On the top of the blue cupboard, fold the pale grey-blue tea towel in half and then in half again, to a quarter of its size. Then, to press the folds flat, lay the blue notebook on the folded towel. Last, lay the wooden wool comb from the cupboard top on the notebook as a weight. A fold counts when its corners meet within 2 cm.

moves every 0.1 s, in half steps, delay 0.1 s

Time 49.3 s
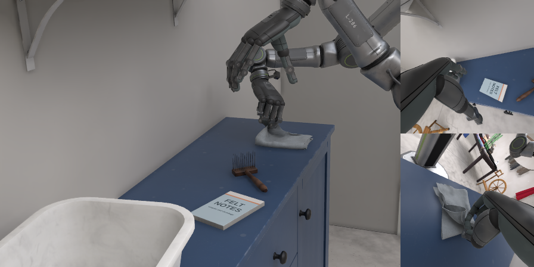C518 R548640687479596483551496414000t520546628i523560630m508553575r488551566l474550560e625580712 L530567554500600500599500516114t518513647i525376648m505376649r485375645l467377622e614574544

R494524516484468507500
R495526513486472504500
R495524509491480504500
R499514503495488502500
R502504499
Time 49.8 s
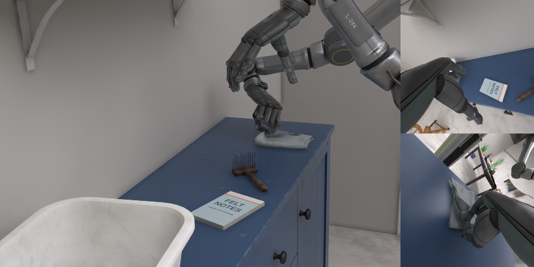C518 R546646690480592467568489428000t520546628i523560630m508553575r488551566l474550560e614576706 L530567554500600500599500516114t518513647i525376648m505376649r485375645l467377622e614574544

hold
hold
hold
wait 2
Rt503517490i504486489m500500502r500499502l501499502
Rt501504496i501499496m500498508r500496504l502496504
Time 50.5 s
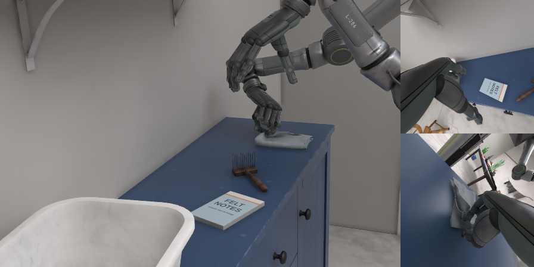C518 R546646690480592467569489429000t520546628i523560630m508553575r488551567l474550561e612576705 L530567554500600500599500516114t518513647i525376648m505376649r485375645l467377622e614574544

Rt500494500i499511500m500499507r500498510l501497508
Rt500492500i498512500m500499510r500499506l500499505
Rt500491502i498512501r500500504l500500503
Rt500496501i499505501m500500506r500500502l500500502
Ri500501500r500500502
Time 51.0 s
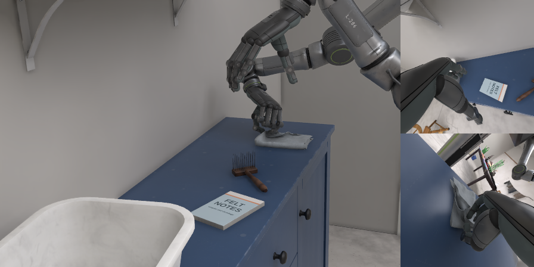C518 R546646690480592467569489429007t520538628i521574630m508552588r488548576l474546569e612576705 L530567554500600500599500516114t518513647i525376648m505376649r485375645l467377622e614574544

Rt500501500i500498500r500500503l500500502
Rl501500502
R503496501i500499500
R503498512
R503498525
R503500536
R501500541
